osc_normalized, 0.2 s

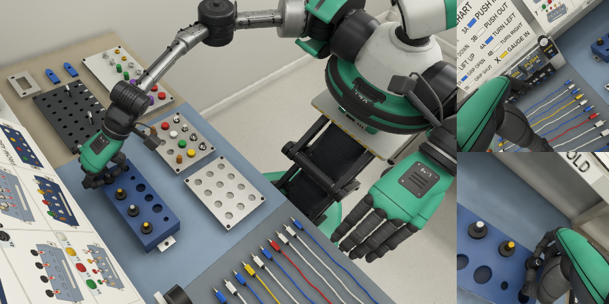R 704 -259 52, -4 2 -100, 100 1 -4, 11, tips 17 29 106, 18 65 107, 7 45 64, -10 42 57, -22 42 52. L 474 182 297, 0 0 -100, -100 0 0, 96, tips 15 12 123, 21 -106 124, 4 -106 125, -13 -107 122, -28 -104 102. Base. Camera 814 157 727, -47 -37 -80, -74 66 13

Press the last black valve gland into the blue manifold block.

[0.000, 0.002, -0.042, 0.000, 0.000, 0.000, 1.00, 0.003, 0.032, -0.019, 0.007, -0.019, -0.016, 0.000, 0.000, 0.000, 0.003, 0.006, 0.000, 0.000, 0.000, 0.000, 0.000, 0.000, 0.000, 0.000, 0.000, 0.000, -1.00, 0.000, 0.000, 0.000, 0.000, 0.000, 0.000, 0.000, 0.000, 0.000, 0.000, 0.000, 0.000, 0.000, 0.000, 0.000, 0.000, 0.000, 0.000]
